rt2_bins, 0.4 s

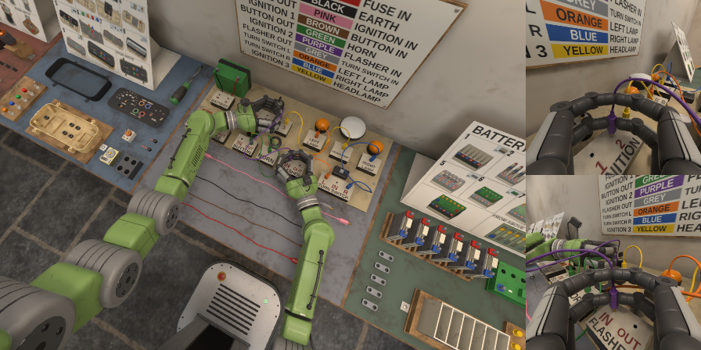R 620 30 81, 74 67 -3, 67 -74 0, 0, tips 18 -7 131, 18 5 131, -18 11 130, -18 -11 130. L 741 119 82, 67 -74 -11, -74 -67 0, 0, tips 18 7 132, 18 -5 132, -18 -12 131, -18 10 130. Base. Camera 297 -50 790, 29 16 -94, 46 -89 -1

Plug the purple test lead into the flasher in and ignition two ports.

0 127 128 125 128 128 128 255 128 128 128 128 128 128 128 128 128 128 128 128 127 129 126 128 128 128 254 128 128 128 128 128 128 128 129 127 128 128 128 128 128 128
